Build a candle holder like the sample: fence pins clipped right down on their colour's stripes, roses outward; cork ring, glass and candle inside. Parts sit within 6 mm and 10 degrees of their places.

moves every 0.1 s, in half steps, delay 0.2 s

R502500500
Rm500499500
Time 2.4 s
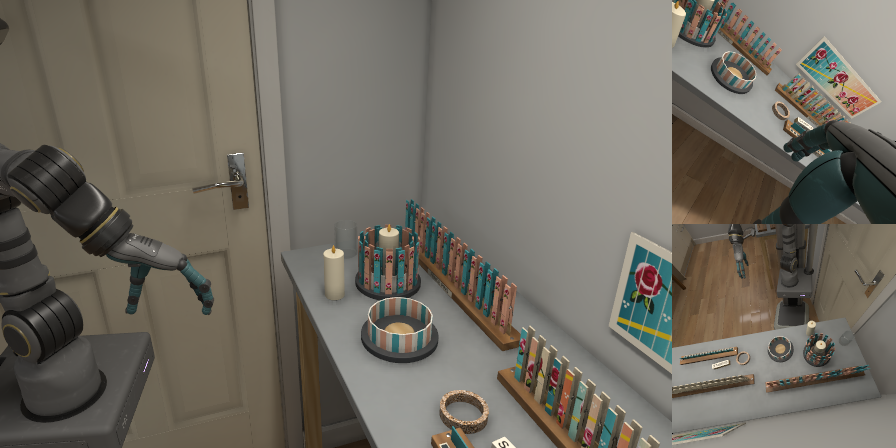C525 R446598405500600500600500507080t513490603i518589604m503590605e365572451

Ri498500500m500484499
Ri496500500m500463488
Ri496500500m501453468
Ri497500500m502464463
Rm501484473
Rm501496488
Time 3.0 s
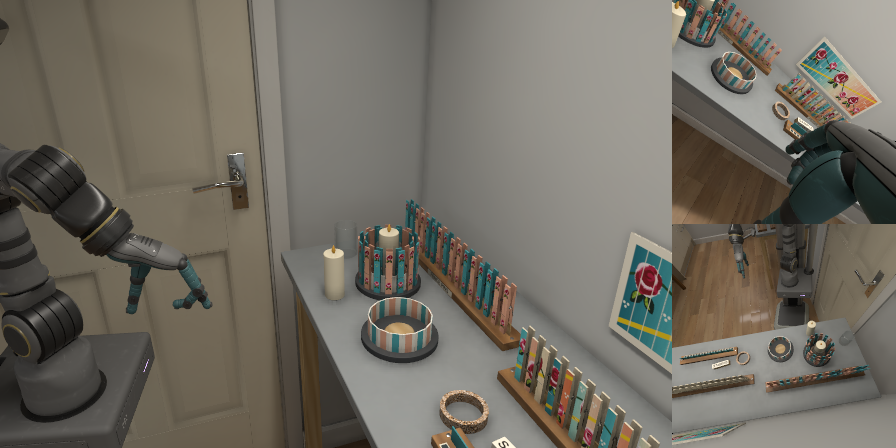C525 R446598405500600500600500507065t513490603i514589604m504545585e365572451

Rm500498494
Rm500500496
Rm500500497
hold
Re498490502
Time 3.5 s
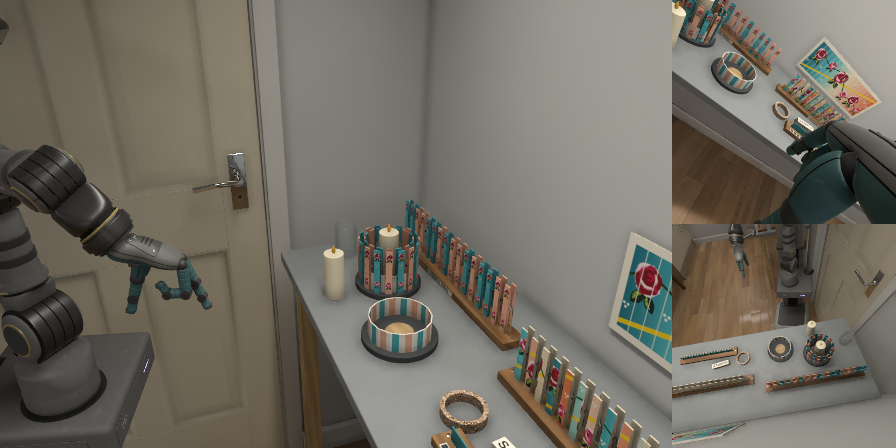C525 R446598405500600500600500507061t513489603i513589604m505537563e365572451

R500502498e496482501
Re493474503
Re493470503
Re493466503
Re493462503
Re493458503
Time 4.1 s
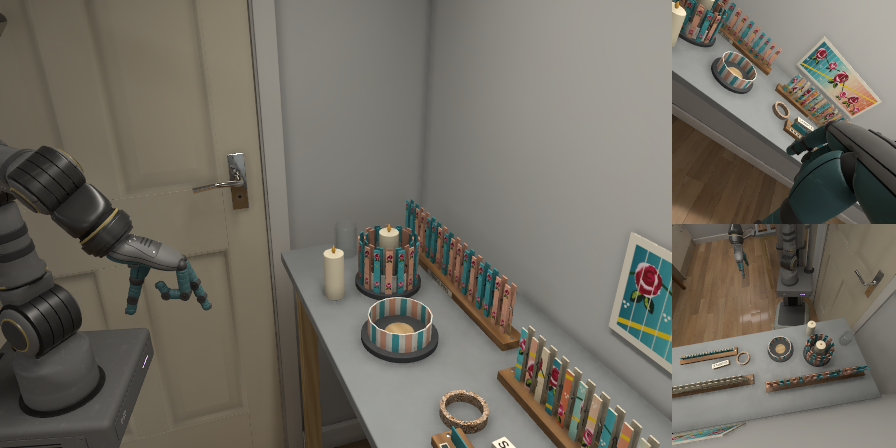C525 R446598405500600500600500507061t513489603i513589604m505537563e364569451

Re493454503
Re493450503
Re496448501
Re496446501
Re498446500
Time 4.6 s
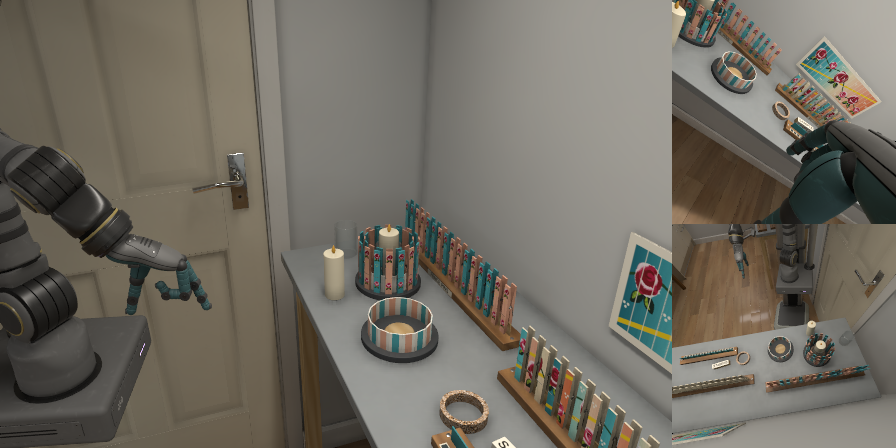C525 R446598405500600500600500507061t513489603i513589604m505537563e363560452

Re498446500
Re500446498
Re502446498
Re503446496
Re505446497
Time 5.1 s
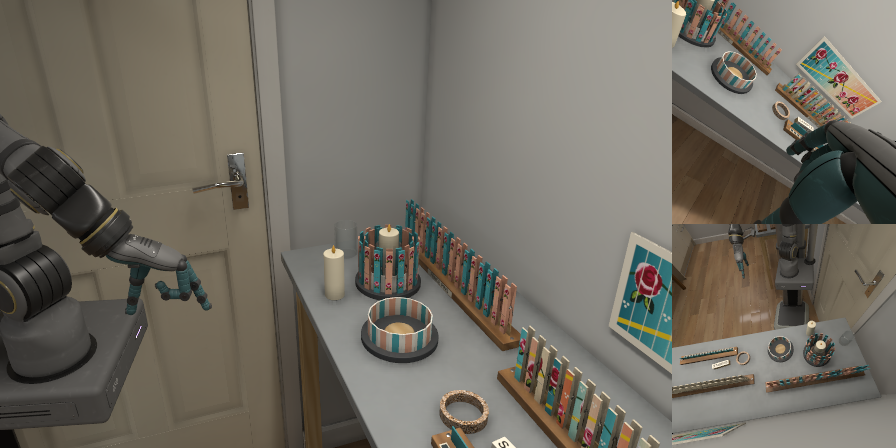C525 R446598405500600500600500507061t513489603i513589604m505537563e362549452

Re507446495
Re507446495
Re509446494
R502500500e509446494
Re509454494
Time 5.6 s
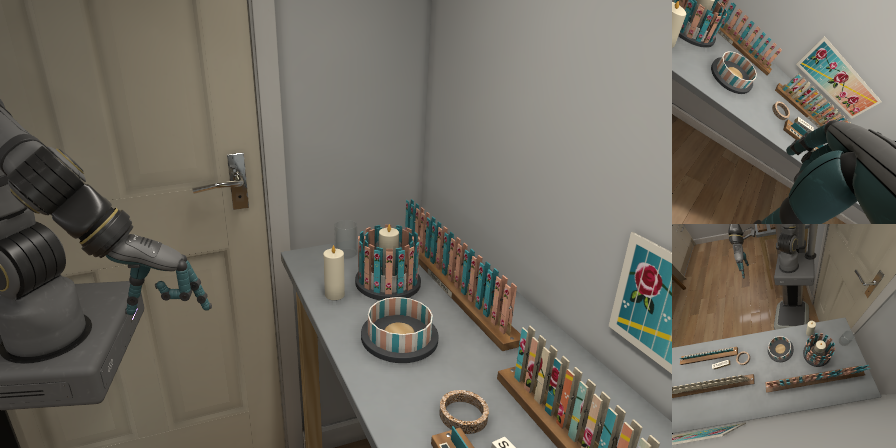C525 R446598405500600500600500507061t513489603i513589604m505537563e363538451

R502498500e509464496
Re507474497
hold
Re502486498
hold
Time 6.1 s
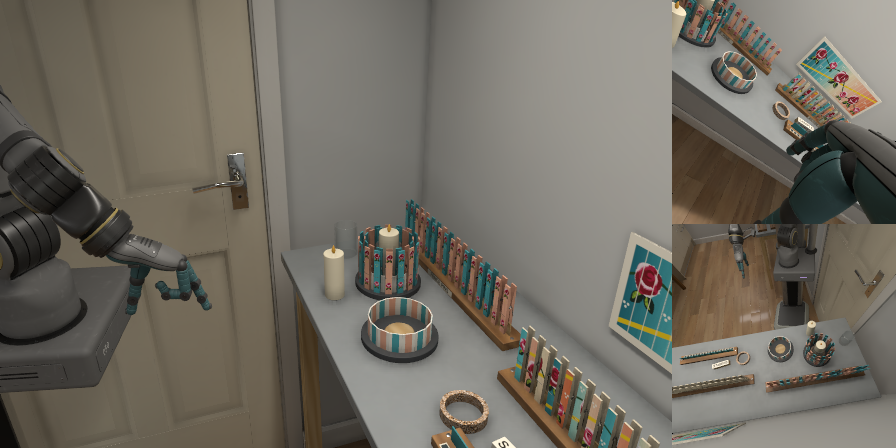C525 R446598405500600500600500507061t513489603i513589604m505537563e365529450

hold
hold
hold
hold
B506496504
B515489511
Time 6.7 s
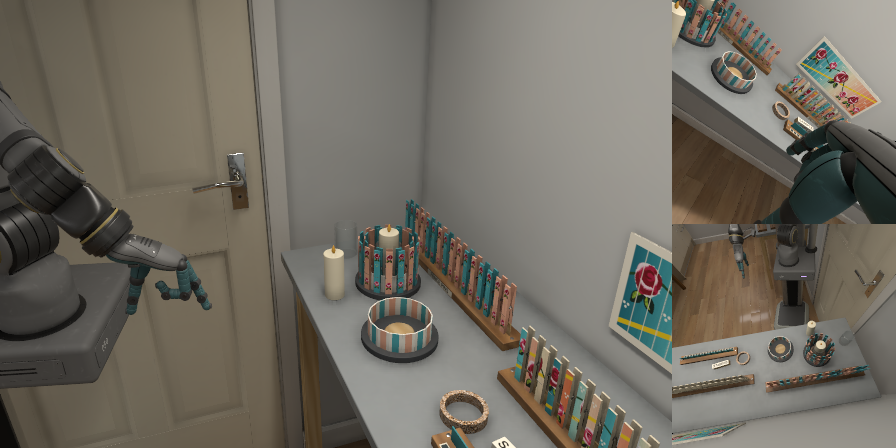C525 R446598405500600500600500507061t513489603i513589604m505537563e365527450

B527480519
B537473526
B545467532
B550463536
B554461538
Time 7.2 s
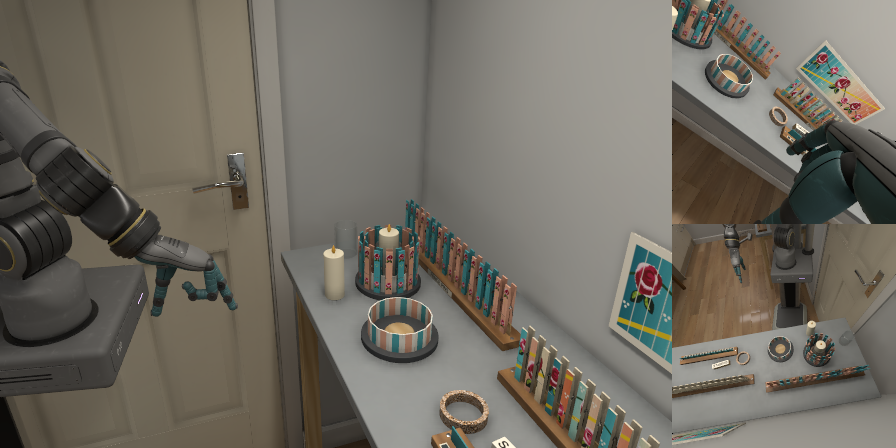C525 R458598403500600500599500512061t513489603i513589604m505537563e375527444

B554462538
B552464536
B546467533
B538472528
B528479521
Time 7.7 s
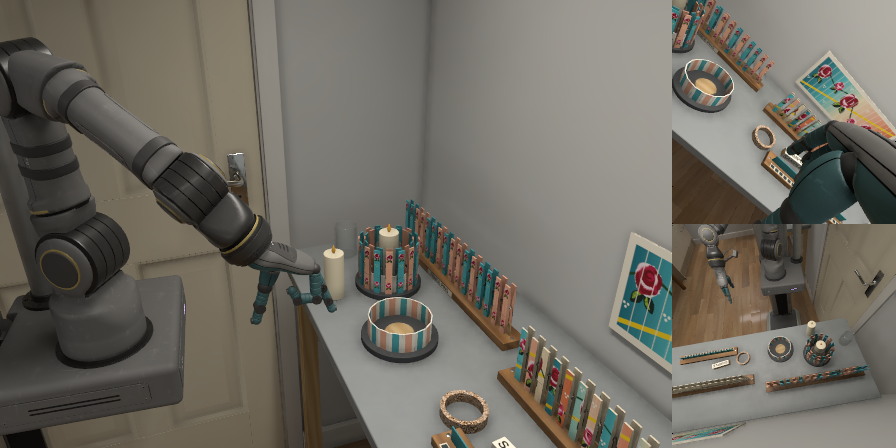C525 R492598400500600500597500524061t513489603i513589604m505537563e404527430

B518487513
hold
hold
hold
hold
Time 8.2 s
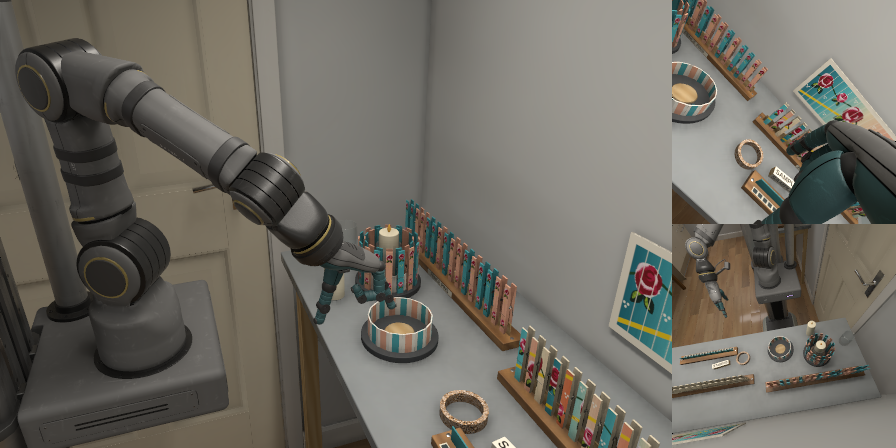C525 R509599401500600500595500531061t513489603i513589604m505537563e419527425

hold
hold
hold
R513512504500502500500
R529530507500504500500
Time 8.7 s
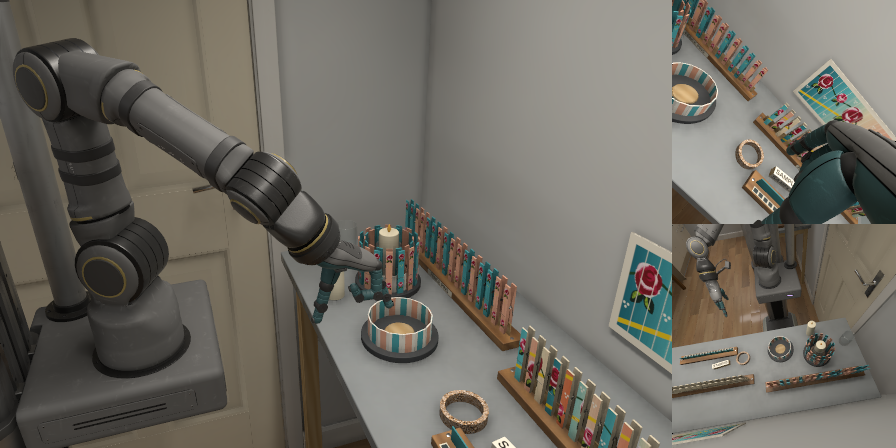C525 R508598401500600500595500531061t513489603i513589604m505537563e418527425

R558560517500508500500
R583584523500510500500
R602606529500514500500
R612616533500516500500
R616622533500516500500
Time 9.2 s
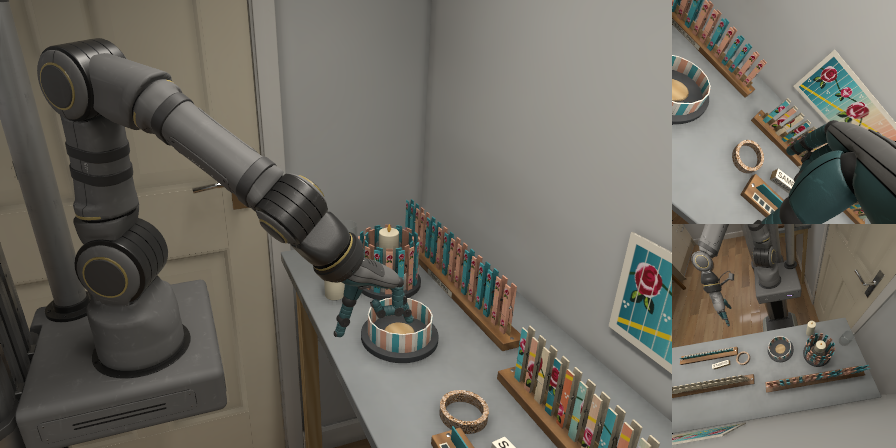C525 R517608404500600500596500527061t513489603i513589604m505537563e427527424

R616622533500516498500
R614620533500516498500
R608614532500516498500
R587592526500512498500
R563566520500510498500
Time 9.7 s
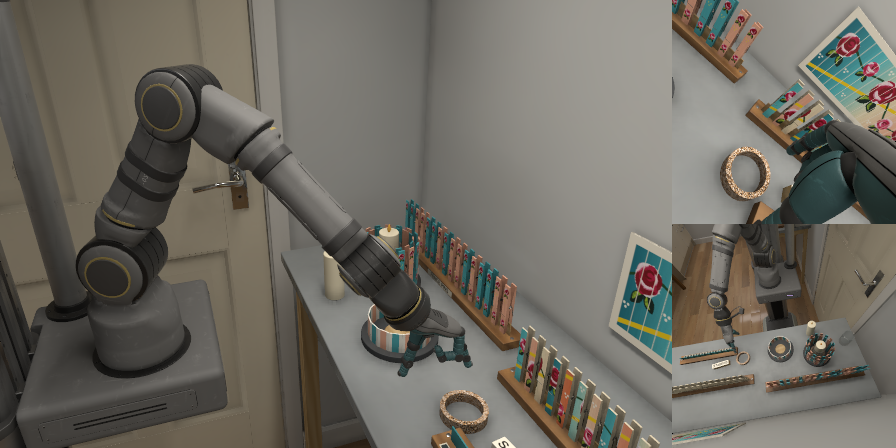C525 R540632410499600500599501516061t513489603i513589604m505537563e455535423

R537536511
hold
hold
hold
hold
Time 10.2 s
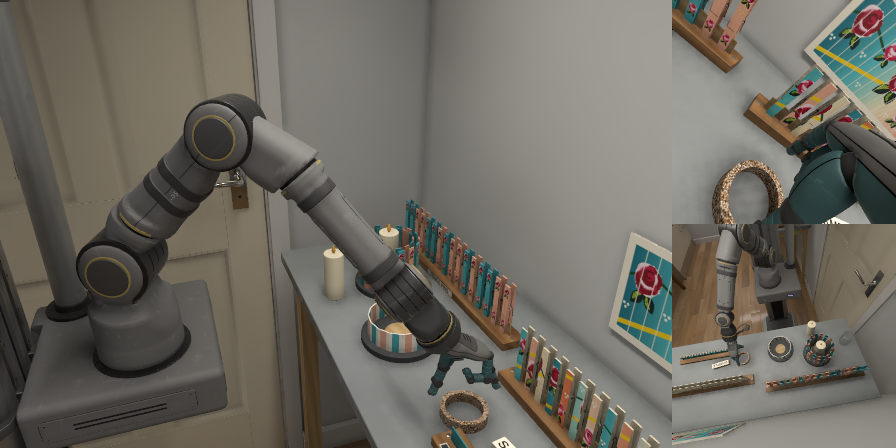C525 R550643413500600501599500511061t513489603i513589604m505537563e468544423

R500504498
R500512498
R501526496
R501534494
R501536496
R500534498
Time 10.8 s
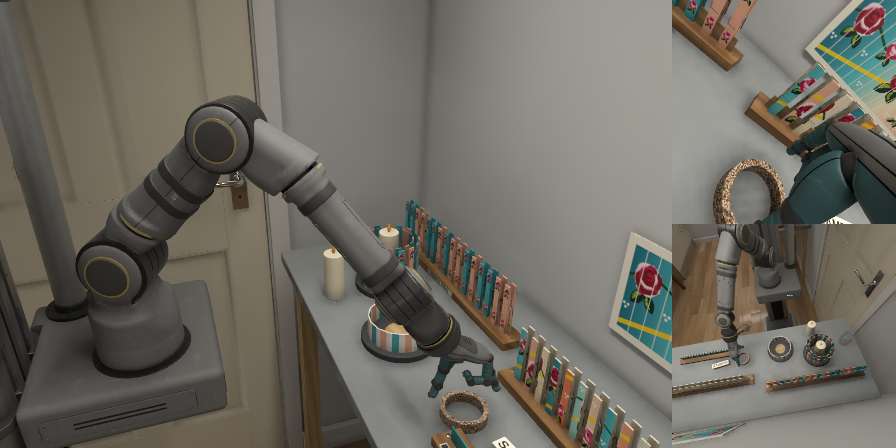C525 R550645413500600500599500511061t513489603i513589604m505537563e469545421

R500526500
R500520500t500503501i500498501
R500510500498500500500t500505501i500496501
hold
Rt500505501i500495501
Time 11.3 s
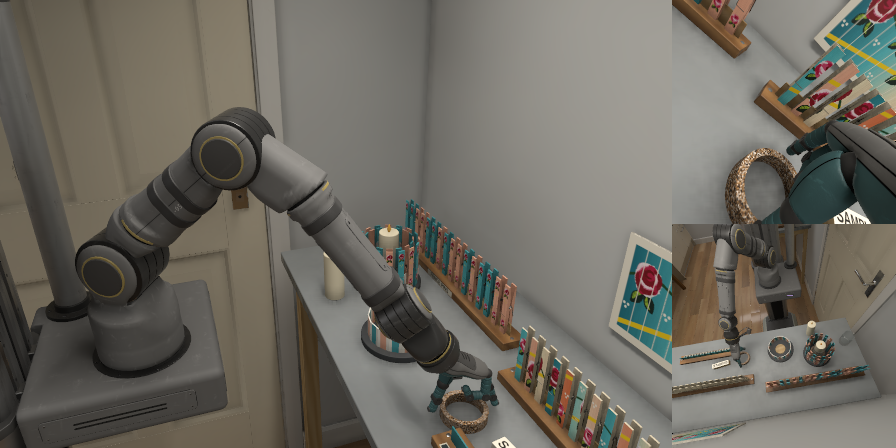C525 R550652413500600500599500511060t513490603i513589604m505537563e471548417

Rt500506498i500497499
Rt500505497
Rt500503500i500501500
Rt500505503i500495502m500500498
Rt500509504i500489503m500500497
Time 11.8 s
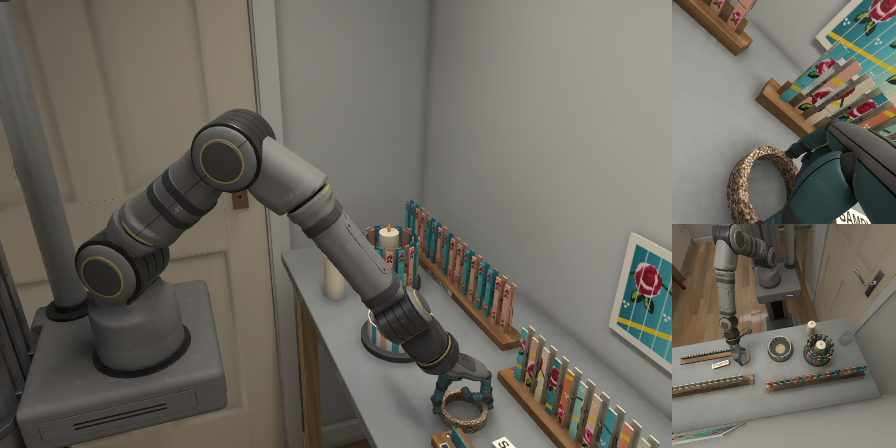C525 R550652413500600500599500511048t513498603i513581605m505537563e471549416

Ri500488502
Rt500511501i500489501m500500497
Rt500512501
Ri500491501m500500497
hold
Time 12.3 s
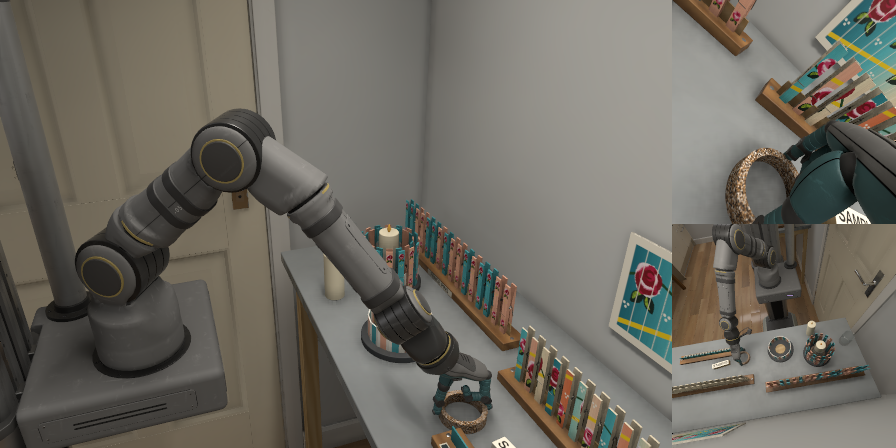C525 R550652413500600500599500511047t513498605i513579607m505537559e471549416

hold
R502484500m500500498
R499464506
R492440535500498500500
R479424569m500500498
R463420605
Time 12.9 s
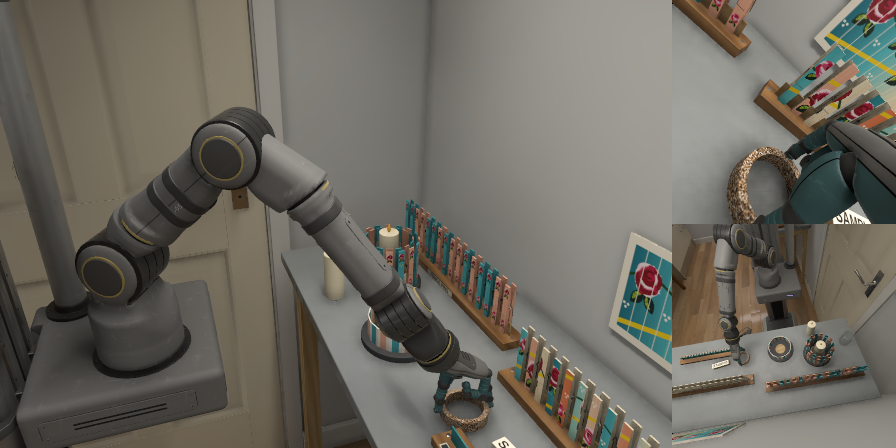C525 R551650413500600500599500511047t512499605i513580606m505537555e471548418

R450424627500498500500
R440442641t501510501i500489502m500501499
R436460649502498500500
R436486649502498502500
R440506641
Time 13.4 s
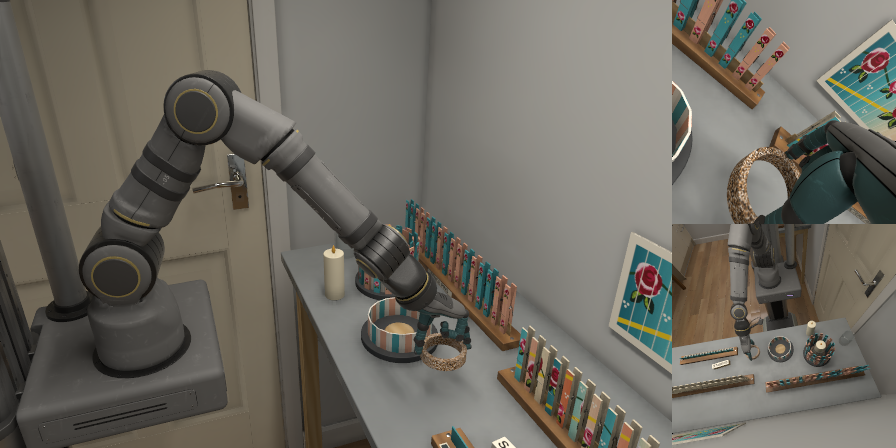C525 R543635433501600499599500512047t512499605i513580606m505537553e459537432

R451518615500498500500
R464520585500498500500
R479512547
hold
R497502506
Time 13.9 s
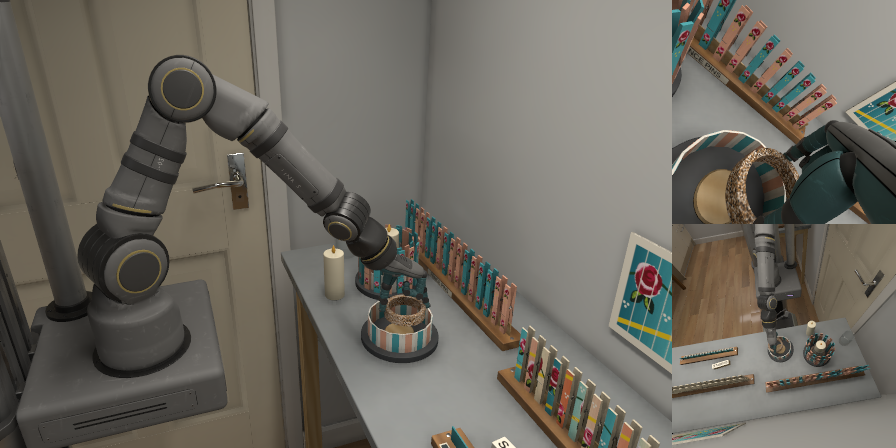C525 R532635459500600500599500513048t513498605i513579607m505538553e449535446

hold
hold
R504504501
R504510501
R504522501
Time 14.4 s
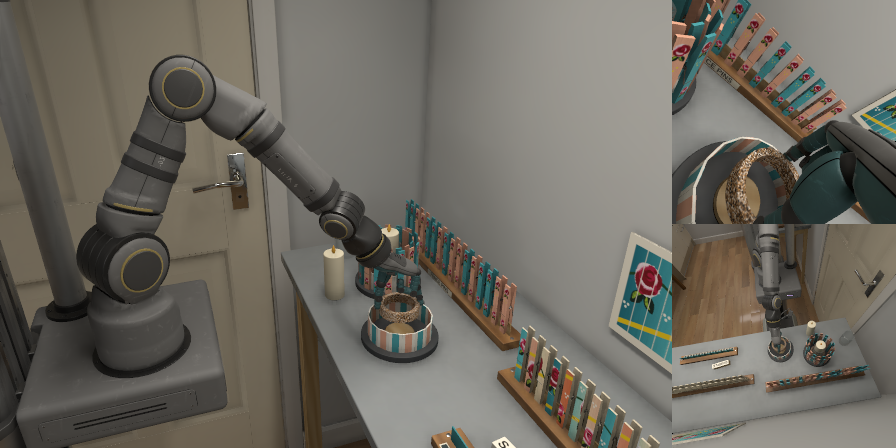C525 R530636462500600500599500514048t513498605i513579607m505538553e448535448

R502534500
R502544500t500512501
R502546500
R502542498
R500534500
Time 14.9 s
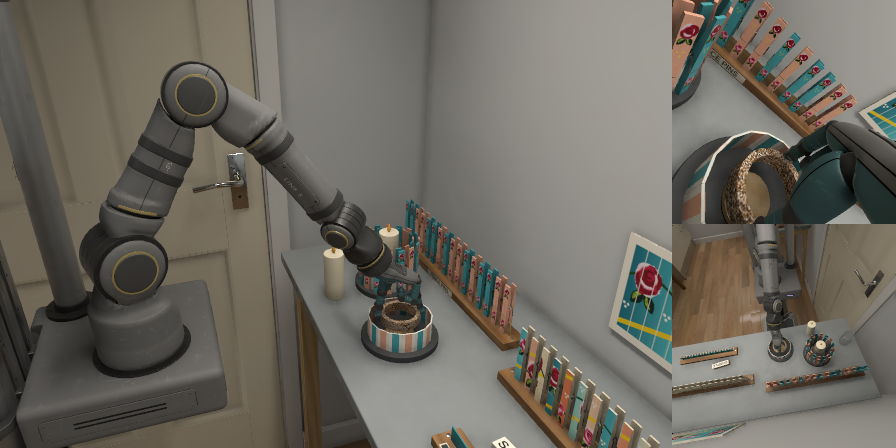C525 R531642462500600500599500514048t513498605i513579607m505538553e453537446

R500526500
R500518500
hold
hold
hold
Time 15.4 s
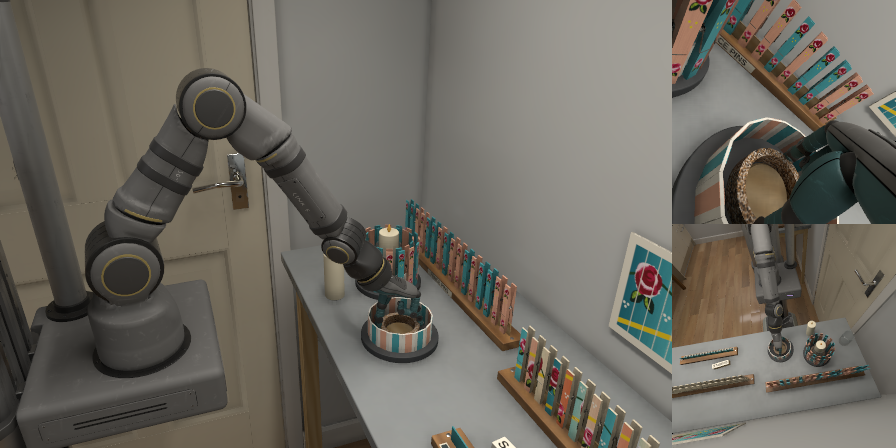C525 R531648462500600500599500514048t513498605i513579607m505538553e459539442

hold
Rt500506501i501495501
Rt500501500i500501500
Rt500499500
R500502498500498500500t500499500i500502499
Rt500498500
Rt500498500i500502500
Rt500497499i500503499
